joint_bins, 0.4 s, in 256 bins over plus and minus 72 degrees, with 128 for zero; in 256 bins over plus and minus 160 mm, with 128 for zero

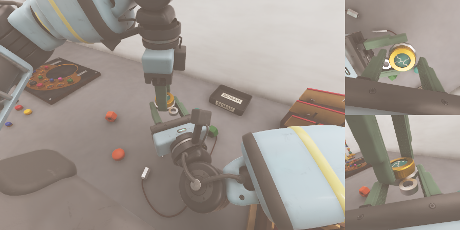R joints 142 0 -117 121 -12 -71 -57, 458 180 904, 66 75 0, 75 -66 1, 50. L joints 137 42 -75 113 106 -106 -172, 456 179 933, 0 -1 -100, 92 39 0, 57. Torso joints 252. Base. Head 28 47. Camera 231 37 1152, 60 32 -73, 47 -88 0

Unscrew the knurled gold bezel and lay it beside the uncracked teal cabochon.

128 128 128 128 128 128 128 80 128 128 128 128 128 128 128 60 128 128 128 128 128 128
